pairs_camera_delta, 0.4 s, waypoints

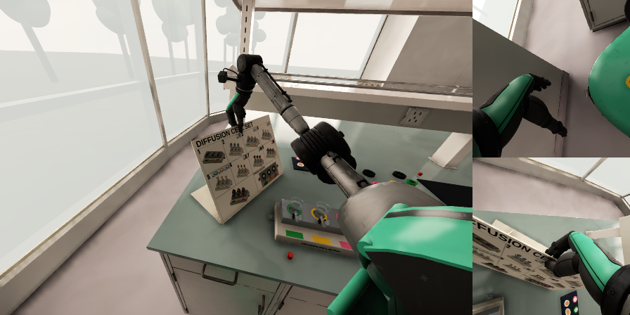R 11 -109 610, 23 93 27, -62 -7 78, 0, tips 15 39 124, 27 50 125, 4 53 124, -10 43 56, -22 42 51. L -359 860 339, -12 92 36, 47 37 -80, 96, tips 15 12 123, 21 -106 124, 4 -106 125, -13 -107 122, -28 -104 102. Base. Head -32 28. Camera 1343, 5 -84 -54

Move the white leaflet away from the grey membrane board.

R: position x=-4 y=+0 z=+6 rotation rx=-1.0 ry=+0.5 rz=-0.9 grip=+1 thumb thumb_x=+5 thumb_y=+26 thumb_z=-12 index index_x=-6 index_y=-12 index_z=-6 middle middle_x=+1 middle_y=-12 middle_z=-7 ring ring_x=+0 ring_y=+0 ring_z=+0 little little_x=+0 little_y=+0 little_z=+0 | L: position x=+0 y=+0 z=+0
